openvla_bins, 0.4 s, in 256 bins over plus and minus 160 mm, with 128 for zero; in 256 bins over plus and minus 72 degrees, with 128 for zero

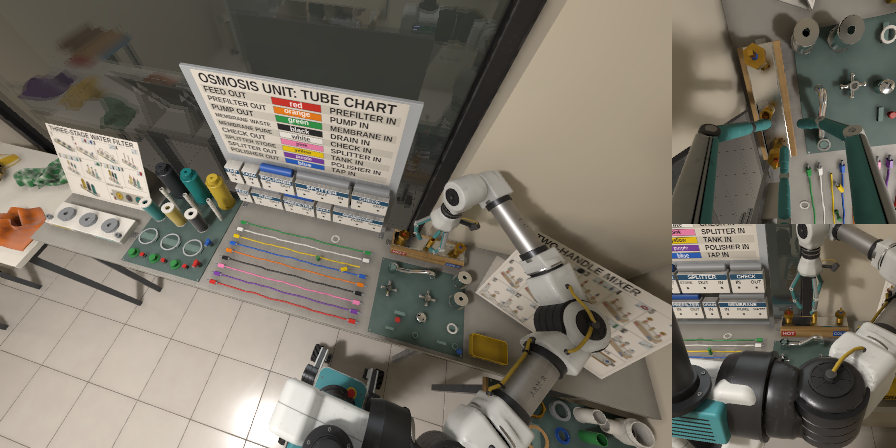R 322 58 939, 0 47 88, -81 51 -27, 45, tips 0 -29 199, 25 15 199, -25 15 199. Base. Camera 971, 0 -51 -86

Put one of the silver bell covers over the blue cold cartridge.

185 172 116 126 129 130 90 128 122 128 134 131 128 122 131 128 128 128 128
